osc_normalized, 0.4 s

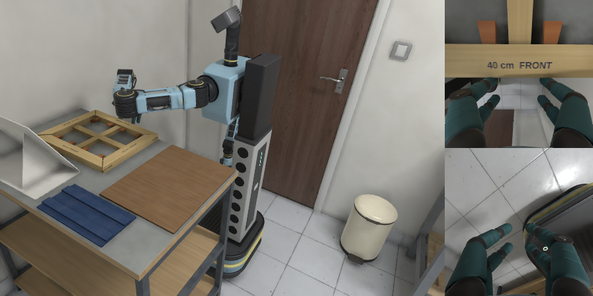R 149 -281 373, 0 0 -100, -83 56 0, 20, tips 19 -18 131, 19 18 131, -19 18 131, -19 -18 131. L 461 233 879, 0 0 -100, 100 -1 0, 65, tips 19 40 131, 19 -40 131, -19 -40 131, -19 40 131. Base. Camera -586 1259 1634, 38 -76 -53, -87 -49 8

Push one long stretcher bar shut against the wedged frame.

[0.000, 0.000, 0.000, 0.000, 0.000, 0.000, 0.65, 0.000, 0.000, 0.000, 0.000, 0.000, 0.000, 0.000, 0.000, 0.000, 0.000, 0.000, 0.000, -0.001, 0.004, 0.000, 0.000, 0.000, 0.000, -0.16, 0.000, 0.000, 0.000, 0.000, 0.000, 0.000, 0.000, 0.000, 0.000, 0.000, 0.000, 0.000, 0.000, 0.000, 0.000]
